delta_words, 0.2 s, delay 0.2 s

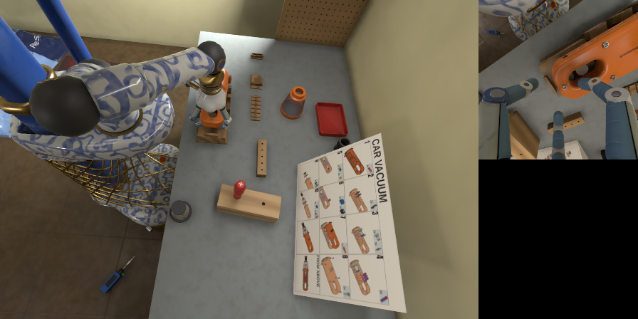R -34 683 478, 0 100 0, 89 0 46, 71, tips 0 -44 147, 38 22 147, -38 22 147. Base. Camera 1582, 8 90 44, 100 -8 0

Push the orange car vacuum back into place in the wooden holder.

R down 27 near 4 open 1t500500500i500500500m500500500 B500500500
